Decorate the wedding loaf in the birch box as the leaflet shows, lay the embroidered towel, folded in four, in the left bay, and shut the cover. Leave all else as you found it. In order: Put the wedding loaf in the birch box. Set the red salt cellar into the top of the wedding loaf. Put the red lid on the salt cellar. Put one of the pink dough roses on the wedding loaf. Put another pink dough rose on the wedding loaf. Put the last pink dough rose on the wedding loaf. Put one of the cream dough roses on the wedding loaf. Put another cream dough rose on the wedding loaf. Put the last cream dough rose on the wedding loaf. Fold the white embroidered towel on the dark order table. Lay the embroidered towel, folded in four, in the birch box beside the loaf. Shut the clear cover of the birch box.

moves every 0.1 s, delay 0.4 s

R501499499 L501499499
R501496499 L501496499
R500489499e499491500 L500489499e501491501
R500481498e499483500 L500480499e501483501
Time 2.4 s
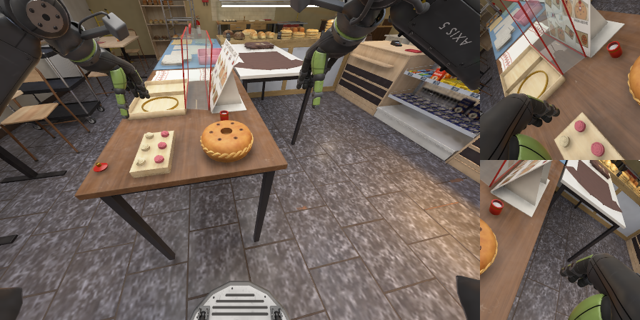C545 R545542348500600500500500600096t515488623i521606624m504606625r487607622l472604602e605528289 L432551353500600499499499400096t515512623i521394624m504394625r487393622l472396602e388545282

R500475498e499478500 L501475499e501478501
R501476499e499479501 L501476498e501479501
R501478499e500480501 L501478499e500480500
R500483499e501481500 L500482499e499481499
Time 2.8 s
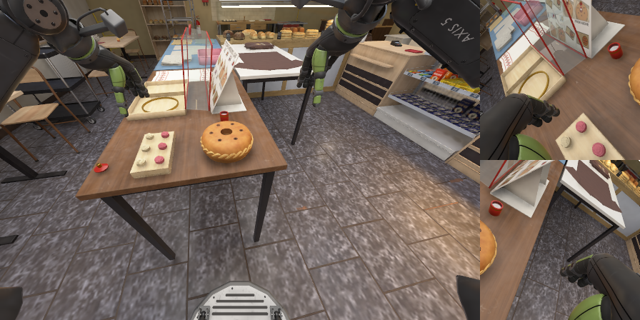C545 R545541348500600500500500600096t515488623i521606624m504606625r487607622l472604602e605529289 L432550353500600499499499400096t515512623i521394624m504394625r487393622l472396602e388546282

R500489499e502486500 L500489499e498486498
hold
hold
hold
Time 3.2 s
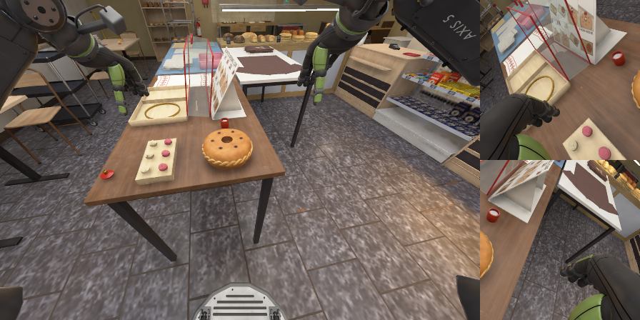C545 R545540348500600500500500600096t515488623i521606624m504606625r487607622l472604602e604529289 L432550353500600499499499400096t515512623i521394624m504394625r487393622l472396602e389546283

hold
hold
Lt507496501i500497499m500499500
Lt537473501i501491496m500491499r500496499
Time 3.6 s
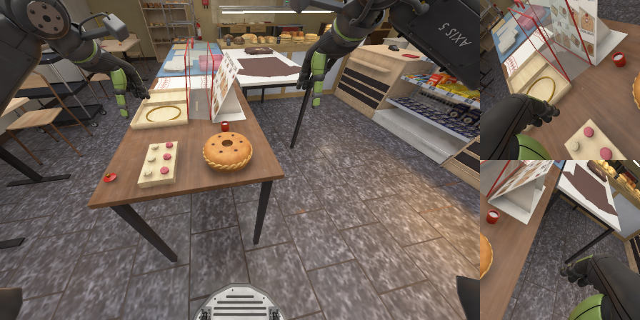C545 R545542348500600500500500600096t515488623i521606624m504606625r487607622l472604602e605529289 L432552353500600499499499400096t515512623i521394624m504394625r487393622l472396602e388545282

L501499499t558443487i503475486m500478495r498487495l497496497
Lt551418467i505469479m500461483r496472485l494491493
Lt512411453i505470475m500464479r496469480l490484486
Lt486437463i503485485r497478484l491484485
Li501494493m500490491r498489489l493487486
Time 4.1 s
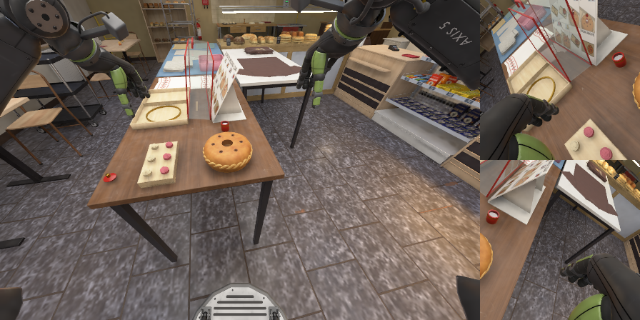C545 R545542348500600500500500600096t515488623i521606624m504606625r487607622l472604602e605528289 L432551352500600499499499400095t538499625i521390622m504389625r487391621l472396602e388545282

Lt486489495i500497496r499495495l497494493
Lt492495498
Rt507504501i500503499m500501500 Lr500499499l499498497
Rt537527501i501509496m500509499r500504499 Lt497499500r500500499
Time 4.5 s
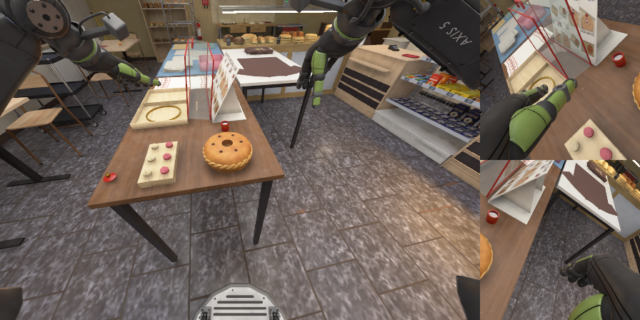C545 R545542348500600500500500600096t515488623i521606624m504606625r487607622l472604602e605528289 L432552353500600499499499400035t566404578i526360601m504349604r483358601l463382591e388545282

Rt558557487i503525486m500522495r499513495l497504497 Lt499499499i501497496r500499498
Rt551582467i505531479m500539482r497528485l494509493 Lr500500499
Rt512589453i505530475m500536479r495531480l490516486
Rt487563463i503515485l491516485 Lr500501501
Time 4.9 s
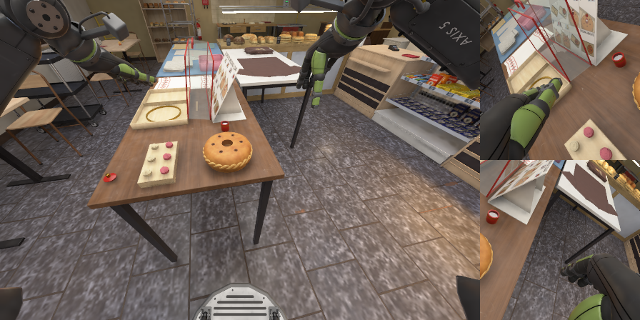C545 R545542348500600500500500600096t519490624i521607624m504607625r487607622l472604602e605528289 L432552353500600499499499400029t556397575i526360601m504346602r482355598l461379588e388545282

Rt479533481i501506493m501510491r498512489l493513486
Rt486511495i500503496l497506493
Rt492505498
Rl499502497
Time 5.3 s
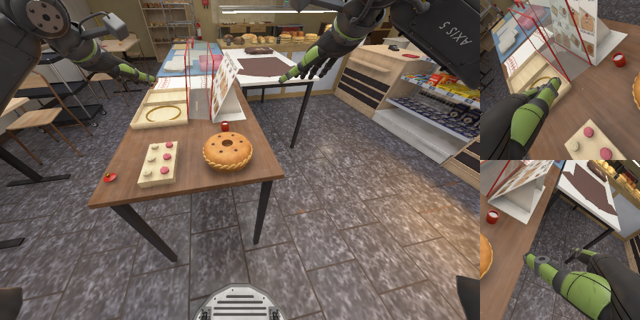C545 R545542348500600500500500600046t577582586i526639602m504648607r484637605l465614595e605528289 L432552353500600499499499400028t556396574i527360601m504346602r482355597l461379588e388545282

R498500499500500502500
R495502498499501504500
R491503498498501507500t501500500
R487503497497501510500
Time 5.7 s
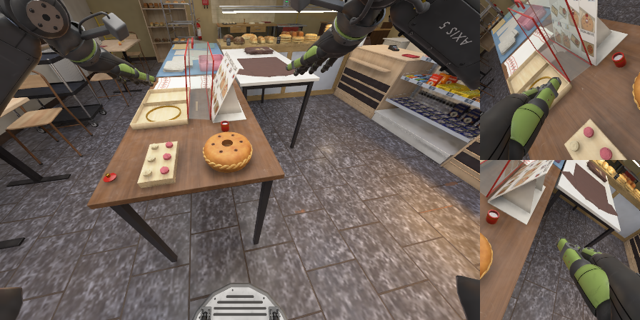C545 R545542348500600500500500600029t558603575i526640601m505654602r483645598l461621588e605528289 L432552353500600499499499400028t556396574i527360601m504346602r482355597l461379588e388545282

R483504497496502513500t499500500e500503501
R480504495494503515500t497501500e500503501
R477503494493503518500e500506503
R474502493491504521500t496502500e500509504
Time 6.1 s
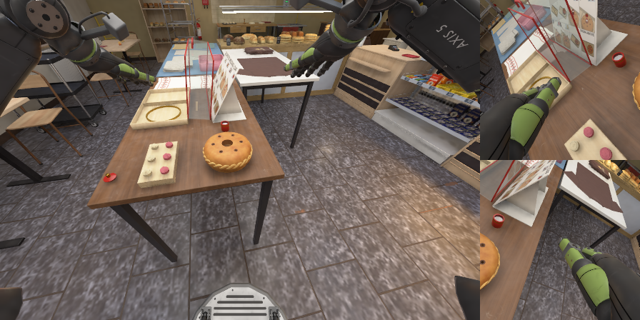C545 R542543348492600498501502600029t557603575i526640601m505654602r483645598l461621588e605529289 L432552353500600499499499400028t556396574i527360601m504346602r482355597l461379588e388545282

R471502492489506523500t501500500e500508503
R469499491486507525500e500509503
R468496490483508528500e500511504
R468492490480509530500t502499500e500512504
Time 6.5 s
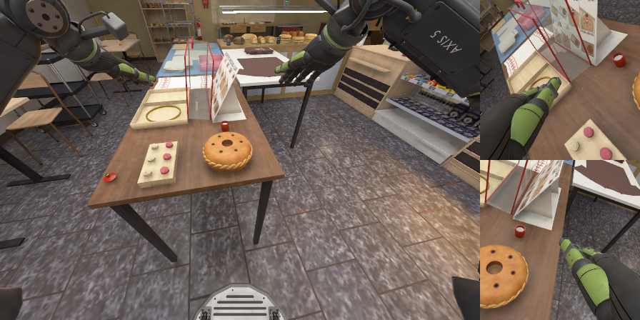C545 R532545346468594490503512599028t554604575i526640601m505654602r483645598l461621588e605531290 L432552353500600499499499400028t556396574i527360601m504346602r482355597l461379588e388545282

R469488490477511531500t501500500e500513504
R471483490473512531500t499500500e500514504
R473479492469512532500e500514504
R477476495465512533500t501500500e500516504
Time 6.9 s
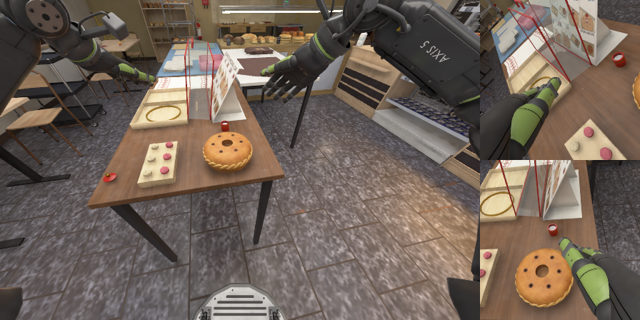C545 R518544342438575478505532595028t556604575i526640601m505654602r483645598l461621588e605535292 L432551352500600499499499400028t556396574i527360601m504346602r482355597l461379588e388545282

R482473499461513534500t499501500e501517503
R487471504456513534500e500517503
R493471509452512533500t501500500e499516503
R499472514449510533500e500517502
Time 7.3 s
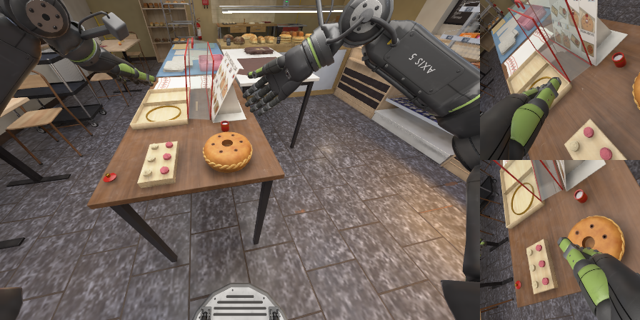C545 R503534338407520471493571570029t556603575i526640601m505654602r483645598l461621588e605541293 L432552352500600499499499400028t556396574i527360601m504346602r482355597l461379588e388545282

R504474519447509532500
R508478523445507531500t499500500
R510482524444505531500t498501500
R511486525444502531500
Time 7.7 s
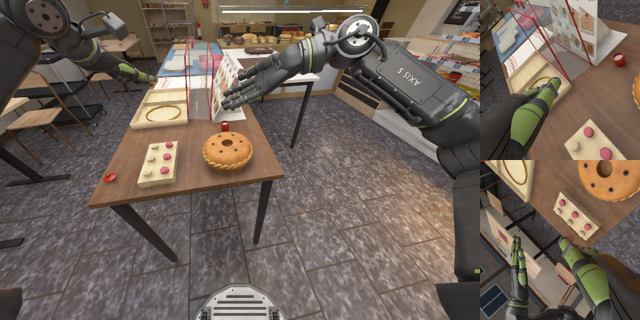C545 R498521341407466491465590524029t556604574i526640601m505654602r483645598l460621588e605547294 L432551352500600499499499400028t556396574i527360601m504346602r482355597l461379588e388545282

R511489524445500530500t499500500
R510493523445498529500
R508497520445497529500
R507501519446496530500t500501500
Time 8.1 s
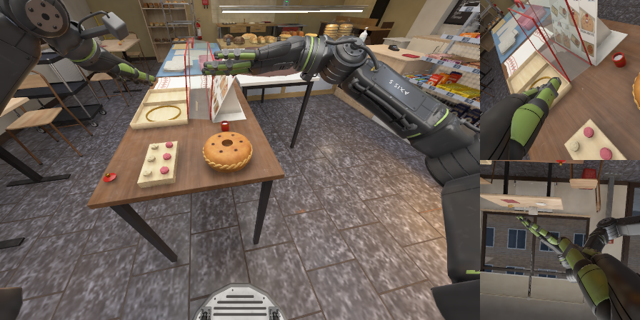C545 R502510355436441549423549460029t557603574i526640601m505654602r483645598l460621588e605553295 L432551352500600499499499400028t556396574i527360601m504346602r482355597l461379588e388545282

R507505518446495531500
R507509517447495531500
R506512515448496531500
R504516513449496532500e497504503
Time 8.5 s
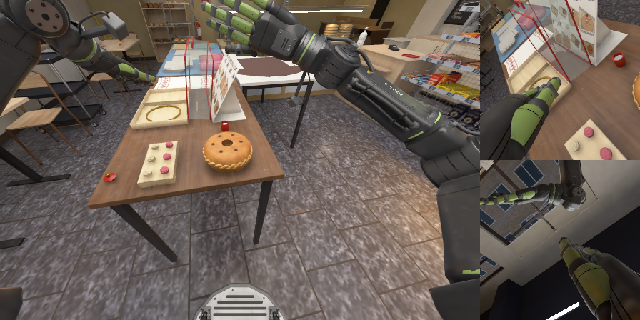C545 R506509365452469582418481446029t556603574i526640601m505654602r483645598l460621588e604554295 L432551352500600499499499400028t556396574i527360601m504346602r482355597l461379588e388545282

R503518511450497532500e498501502
R503519509451499532500e498500502
R502521506453500531500e498501502
R501524504455501530500e498501502
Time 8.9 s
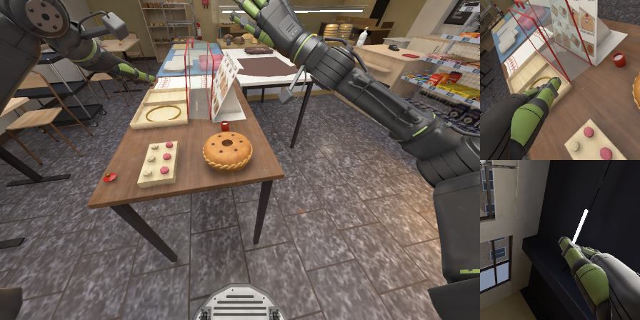C545 R509516374447522582452413492028t556604574i526641601m505654602r483645598l460621588e603555296 L432551352500600499499499400028t556396574i527360601m504346602r482355597l461379588e388545282

R501524503456503529500e498500502
R501524501457504527500e498500502
R501525499459505525500e498500502
R501525497462507523500e498499502
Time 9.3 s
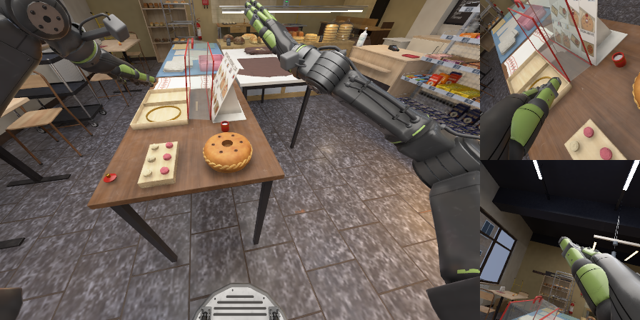C545 R509527377429543556494418557028t556604574i526641601m505654602r483645598l460621588e603556297 L432552352500600499499499400028t556396574i527360601m504346602r482355597l461379588e388545282

R501525495464508520500e499499502
R501524493466509518500e498499502
R501523492468509516500e498500502
R501522491470509514500e498500502
